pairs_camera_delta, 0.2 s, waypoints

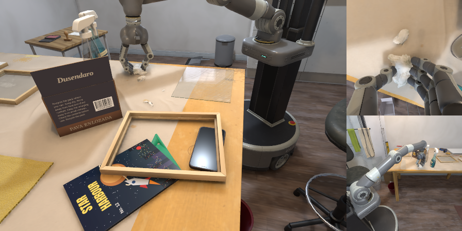R -163 -215 963, -4 83 56, -97 10 -21, 30, tips 0 -31 176, 30 25 178, 0 23 179, -30 20 179. Camera 1279, -5 -80 -59

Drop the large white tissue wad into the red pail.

position x=-1 y=+3 z=+2 rotation rx=+0.0 ry=-0.1 rz=+0.1 grip=-22 thumb thumb_x=+0 thumb_y=+6 thumb_z=-1 index index_x=+0 index_y=-7 index_z=+0 middle middle_x=+0 middle_y=-8 middle_z=-1 ring ring_x=+0 ring_y=-9 ring_z=-1
